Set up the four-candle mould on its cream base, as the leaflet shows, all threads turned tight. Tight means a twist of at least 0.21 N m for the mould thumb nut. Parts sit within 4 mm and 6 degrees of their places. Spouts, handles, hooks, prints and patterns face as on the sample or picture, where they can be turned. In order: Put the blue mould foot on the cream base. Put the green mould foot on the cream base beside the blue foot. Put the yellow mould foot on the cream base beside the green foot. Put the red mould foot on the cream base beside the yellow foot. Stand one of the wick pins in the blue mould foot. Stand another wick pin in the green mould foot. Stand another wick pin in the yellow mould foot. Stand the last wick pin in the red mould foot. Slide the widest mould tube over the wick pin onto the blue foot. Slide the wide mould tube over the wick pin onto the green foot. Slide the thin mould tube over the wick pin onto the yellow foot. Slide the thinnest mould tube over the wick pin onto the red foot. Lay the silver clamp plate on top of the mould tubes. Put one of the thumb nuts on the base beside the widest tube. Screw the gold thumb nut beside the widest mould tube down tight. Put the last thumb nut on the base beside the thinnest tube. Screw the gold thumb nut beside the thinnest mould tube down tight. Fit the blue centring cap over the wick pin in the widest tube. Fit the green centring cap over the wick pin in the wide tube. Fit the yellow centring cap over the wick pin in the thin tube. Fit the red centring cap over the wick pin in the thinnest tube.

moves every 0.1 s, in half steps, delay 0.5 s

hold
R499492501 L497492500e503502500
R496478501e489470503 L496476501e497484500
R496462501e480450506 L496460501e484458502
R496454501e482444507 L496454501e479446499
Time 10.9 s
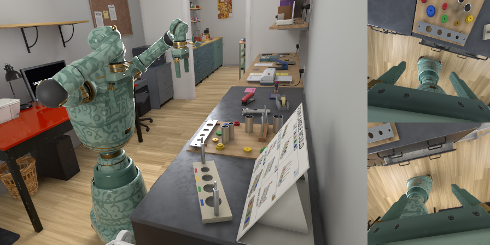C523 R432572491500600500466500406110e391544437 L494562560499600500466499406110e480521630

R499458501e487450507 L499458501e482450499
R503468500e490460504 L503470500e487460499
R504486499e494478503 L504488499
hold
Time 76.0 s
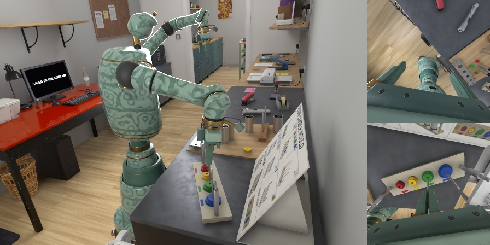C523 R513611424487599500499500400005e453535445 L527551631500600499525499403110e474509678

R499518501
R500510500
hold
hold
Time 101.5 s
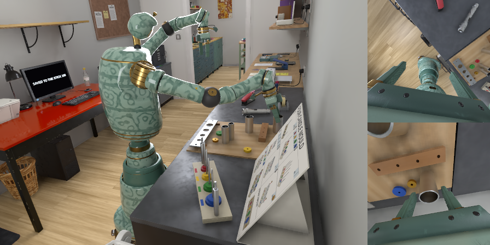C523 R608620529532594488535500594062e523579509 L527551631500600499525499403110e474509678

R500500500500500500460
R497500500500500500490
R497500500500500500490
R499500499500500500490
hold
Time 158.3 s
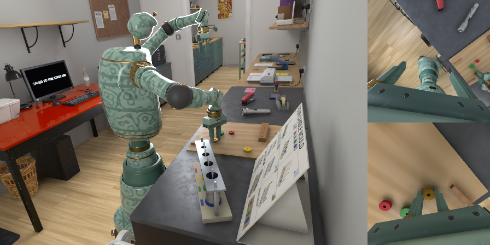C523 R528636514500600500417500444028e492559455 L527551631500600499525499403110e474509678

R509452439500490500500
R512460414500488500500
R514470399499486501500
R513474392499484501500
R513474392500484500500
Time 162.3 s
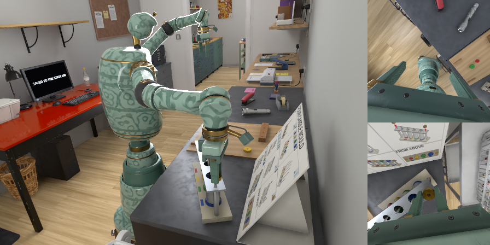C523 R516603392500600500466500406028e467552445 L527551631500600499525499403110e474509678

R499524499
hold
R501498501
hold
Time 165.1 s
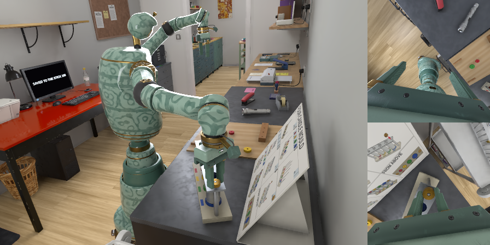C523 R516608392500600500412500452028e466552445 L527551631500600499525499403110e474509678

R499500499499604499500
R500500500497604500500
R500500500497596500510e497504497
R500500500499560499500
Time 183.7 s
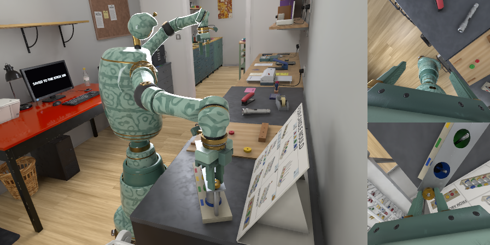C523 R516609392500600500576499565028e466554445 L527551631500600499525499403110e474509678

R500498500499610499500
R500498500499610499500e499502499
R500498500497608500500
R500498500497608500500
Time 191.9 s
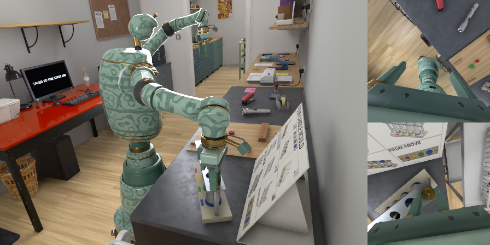C523 R516609392500600500454500411028e466551445 L527551631500600499525499403110e474510678

R500498503499608499500
R500498503499608499500
R501498501499610499500
R501498501499608499500
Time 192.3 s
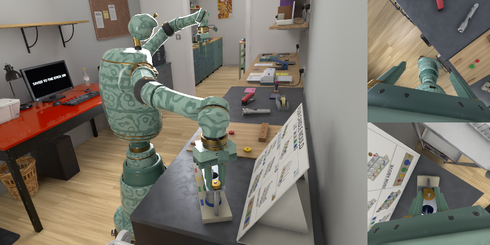C523 R516610392500600500401500483028e466550445 L527551631500600499525499403110e474510678

R501496501499600499510
R501496501499564499500
R499498501
hold
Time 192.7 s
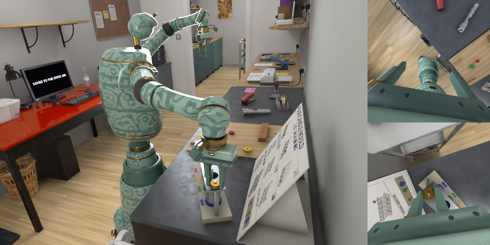C523 R516610392500600500421499561028e466549445 L527551631500600499525499403110e474510678

hold
hold
hold
R499498499500456500500
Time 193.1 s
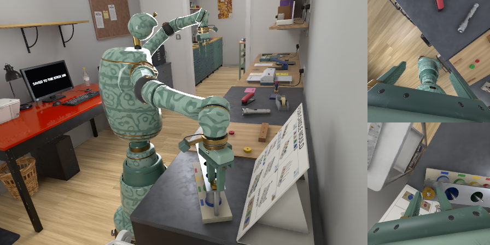C523 R516609393500600500459500591038e466548445 L527551631500600499525499403110e474510678

R499498499500412500500
R499500501501396501500
R499500501501396501500
R500500500501396501500
R499500499501394501500e501510499
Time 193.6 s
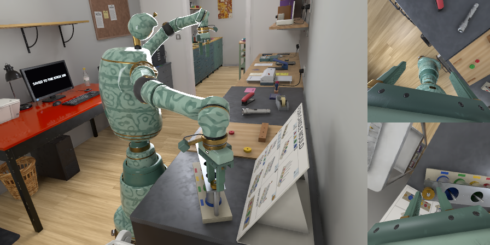C523 R516609392500600500455500589038e466548445 L527551631500600499525499403110e474510678

R497500500503394500500
R500498500503396500500
R500498500501396501500
R499500501500394500500
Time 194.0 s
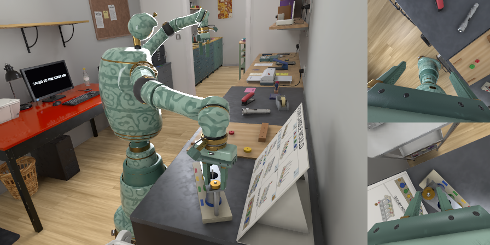C523 R516609392500600500405500532038e466549445 L527551631500600499525499403110e474510678

R499500501500394500500
R497500500501396501500
R500500500501394501500
R500500500503402500500
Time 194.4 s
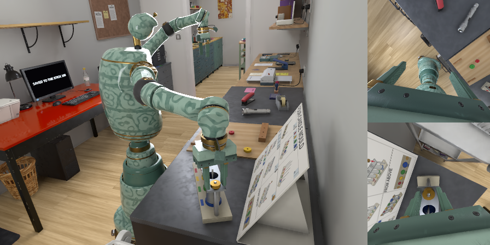C523 R516609392500600500407500464038e466550445 L527551631500600499525499403110e474510678

R500498500501440501500
R499498501500478500500
hold
R499500499500500500462
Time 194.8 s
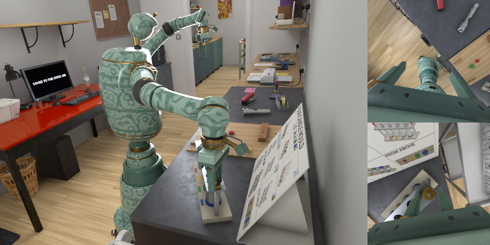C523 R516610392500600500461500408038e465550445 L527551631500600499525499403110e474510678

hold
hold
hold
hold
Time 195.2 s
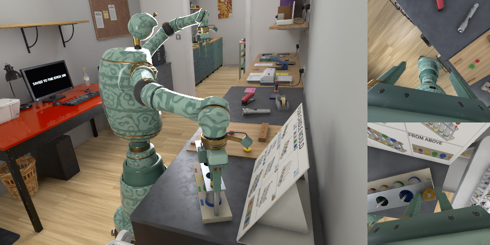C523 R516610392500600500508500400038e465550445 L527551631500600499525499403110e474510678

hold
R499498501499546499500
R499498501499592499500
R499498501499606499500e500504497
R500498500497608500500
R500498500497608500500
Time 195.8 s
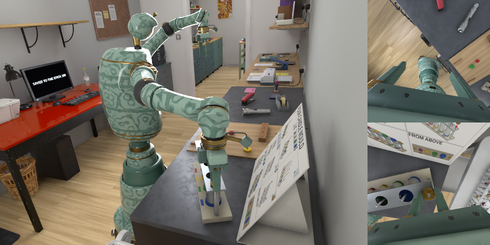C523 R516610392500600500508500400028e466551445 L527551631500600499525499403110e474510678

R500498500497608500500
R500498500497606500500
R500498500497606500500
R500498500497608500500
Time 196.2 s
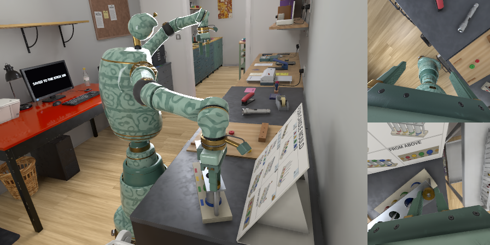C523 R516610392500600500447500415028e466551445 L527551631500600499525499403110e474510678

R500498500497608500500
R497498500497608500500
R497498500497600500500
R499498501499562499500
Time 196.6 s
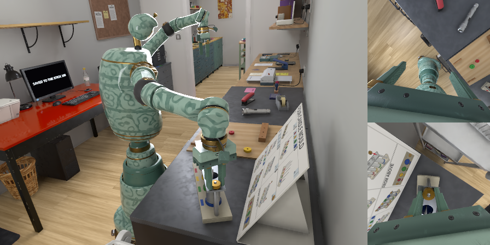C523 R516610392500600501404500471028e466550445 L527551631500600499525499403110e474510678

R499498499500524500500
hold
hold
R497498500500504500511
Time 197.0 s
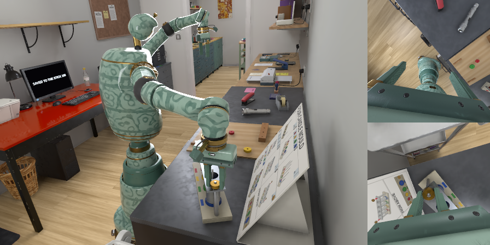C523 R516610392500600500418500557028e466548445 L527551631500600499525499403110e474510678

hold
hold
hold
hold
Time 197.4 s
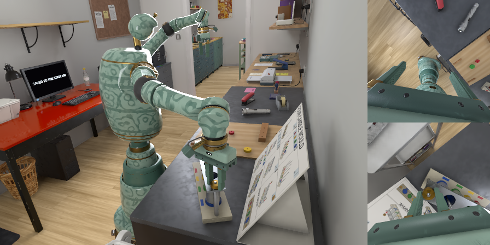C523 R516610392500600500429500571028e466548445 L527551631500600499525499403110e474510678

hold
R500476500
R500454500
R497450500
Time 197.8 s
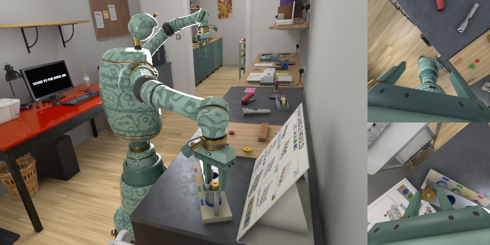C523 R516610392500600500431500572039e466548445 L527551631500600499525499403110e474510678

R499456501
R500474500
R500492500
hold
hold
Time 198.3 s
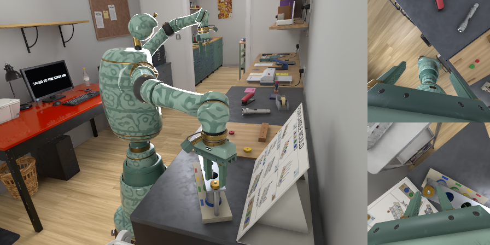C523 R516604392500600500431500572039e466547445 L527551631500600499525499403110e474510678

B500500501
B500501511
B500501528
B500502545
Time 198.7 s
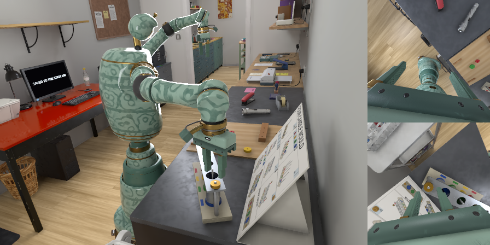C523 R516599392500600500431500572039e466547445 L527551631500600499525499403110e474510678

B500503554
B500503555
B500502546
B500501530
hold
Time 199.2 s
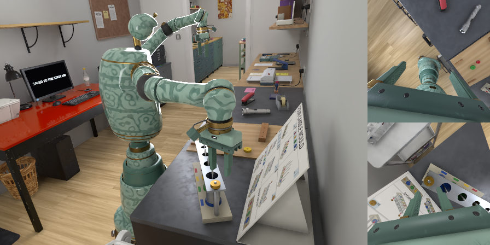C523 R522599396500600500428500569039e471547447 L525551635500600500529500404110e470510681

hold
hold
hold
hold
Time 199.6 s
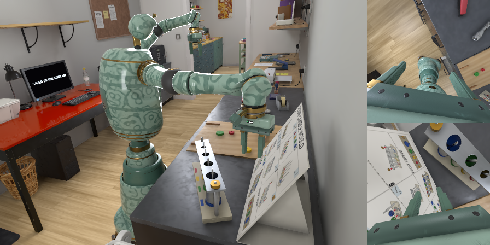C523 R549599416500600500418500557039e490547458 L514551653500600499543499410110e453510688

R504490518500492500500
R512484539500484500500
R521496565500474500500
R528516586500468500500
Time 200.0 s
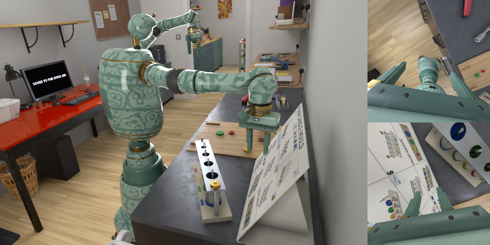C523 R552599418500600500417500556039e492547459 L513551654500600499545499411110e450510689

R532526596500464500500
R532526596501462501500
R534526594503462500500
R534526594503462500503
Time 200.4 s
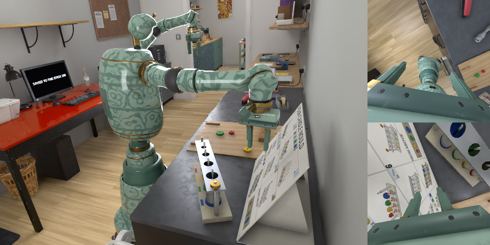C523 R553597423500600500414500550039e491545459 L513551654500600499545499411110e450510689

R538526593503462500500
R539526592500462500500
R541526590500462500500
R543524590501464499500
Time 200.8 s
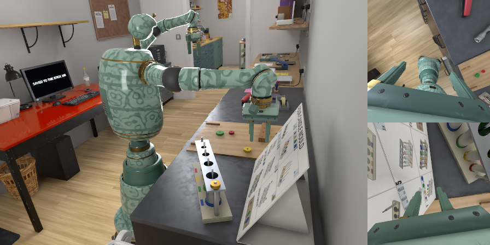C523 R560602442500600499403500526039e489545458 L513551654500600499545499411110e450510689

R546526587501464499500
R548526586500462500500
R552526584501462501500
R556524583501462501500e561534554
